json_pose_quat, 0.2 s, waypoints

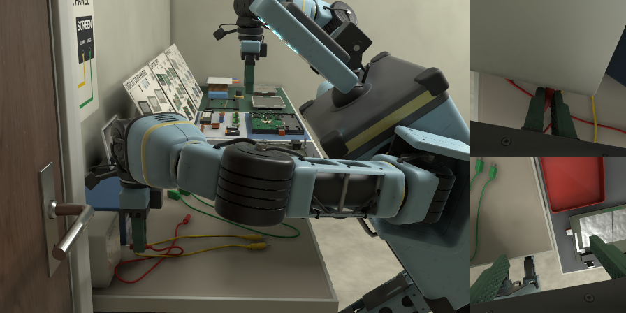R 355 -320 1069, 0 0 -100, 0 -100 0, 110. L 572 180 844, -1 0 -100, 0 -100 0, 10. Base. Camera 414 1058 1289, -2 -96 -29, -100 1 2
{"right": {"position": [0.355, -0.320, 1.069], "rotation": [0.000, -1.000, 0.000, 0.000], "gripper": 0.110}, "left": {"position": [0.572, 0.180, 0.844], "rotation": [0.002, -1.000, 0.000, 0.003], "gripper": 0.010}, "base": [0.000, 0.000, 0.000]}

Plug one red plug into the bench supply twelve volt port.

{"left": {"position": [0.573, 0.180, 0.844], "rotation": [0.002, -1.000, 0.002, 0.003], "gripper": 0.000}}
